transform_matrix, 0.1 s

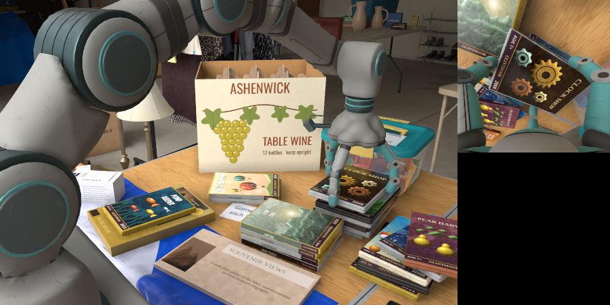R 727 50 106, 0 0 -100, 98 18 0, 153, tips 0 -87 180, 75 42 179, -75 42 179. Camera -41 -441 548, 58 72 -38, 77 -64 -2
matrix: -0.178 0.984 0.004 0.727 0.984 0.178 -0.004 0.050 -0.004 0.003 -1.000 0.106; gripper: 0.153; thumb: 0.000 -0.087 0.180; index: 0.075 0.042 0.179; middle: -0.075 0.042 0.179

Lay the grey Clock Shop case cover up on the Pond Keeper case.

matrix: -0.160 0.987 -0.003 0.697 0.987 0.160 0.002 0.075 0.002 -0.003 -1.000 0.119; gripper: 0.138; thumb: 0.000 -0.080 0.181; index: 0.064 0.037 0.181; middle: -0.064 0.037 0.180
